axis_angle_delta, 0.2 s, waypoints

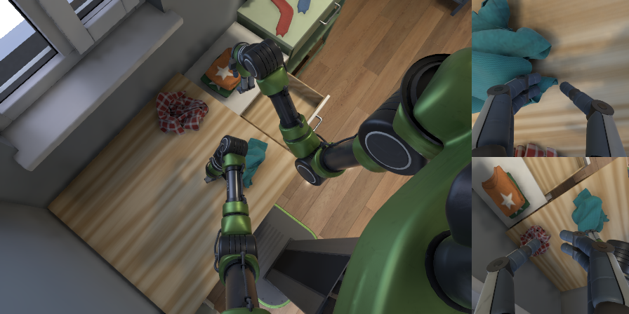R 485 -309 1102, 9 1 -100, -89 45 -8, 30, tips 0 -24 146, 12 23 146, -12 24 146. L 394 -79 794, -1 -3 -100, 30 95 -3, 29, tips 0 24 145, 12 -23 147, -12 -23 147. Base. Camera 210 106 1918, 15 -24 -96, -79 -61 3

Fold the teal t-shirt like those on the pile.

right position: 0.0 0.0 0.0; gripper: 3.1; thumb: 0.0 -0.1 -0.1; index: 0.0 0.1 0.0; middle: 0.0 0.0 0.0
left position: -0.1 -0.1 -0.6; rotation: -0.76 -0.65 0.09 0.1; gripper: 3.0; thumb: 0.0 0.0 0.0; index: 0.0 -0.1 0.0; middle: 0.0 0.0 0.0
base: -0.1 0.0 0.0
